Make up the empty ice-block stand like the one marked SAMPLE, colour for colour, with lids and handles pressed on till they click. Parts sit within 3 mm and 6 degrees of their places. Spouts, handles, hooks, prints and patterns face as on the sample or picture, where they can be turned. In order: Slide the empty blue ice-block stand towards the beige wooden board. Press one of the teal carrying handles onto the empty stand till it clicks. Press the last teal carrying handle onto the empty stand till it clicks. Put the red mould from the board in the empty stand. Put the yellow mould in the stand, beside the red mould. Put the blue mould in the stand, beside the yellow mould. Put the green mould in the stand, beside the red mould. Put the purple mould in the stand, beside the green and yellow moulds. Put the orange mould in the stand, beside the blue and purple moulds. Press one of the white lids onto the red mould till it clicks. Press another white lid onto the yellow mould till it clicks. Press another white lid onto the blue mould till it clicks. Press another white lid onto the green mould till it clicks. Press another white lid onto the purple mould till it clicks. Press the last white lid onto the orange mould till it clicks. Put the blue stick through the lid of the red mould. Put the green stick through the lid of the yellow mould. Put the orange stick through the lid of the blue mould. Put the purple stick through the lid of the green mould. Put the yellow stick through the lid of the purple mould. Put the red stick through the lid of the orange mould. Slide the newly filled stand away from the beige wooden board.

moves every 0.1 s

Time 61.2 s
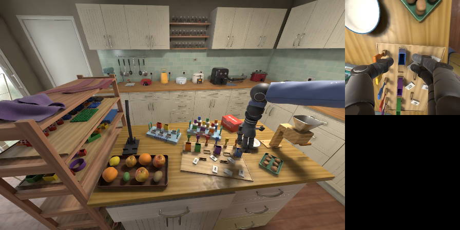C530 R607634385501600501484501401045t500466676i515533678m485533678e671520303 E495530

hold
R499499499t500504500i500496500m500495499
R499503499t500505500i500495500m500494499
R499508499500501501500m500494500
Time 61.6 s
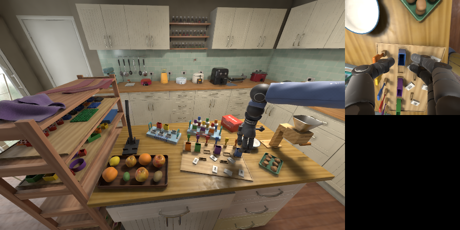C530 R607635385501600501484501401038t500469676i515530678m485529678e671521303 E495530

R499511499t500505500i500495500m500495500
R499511499t500504500i500495500m500496500
R499509499t500504500m500495500
R499506499t500504500i500495500m500495500
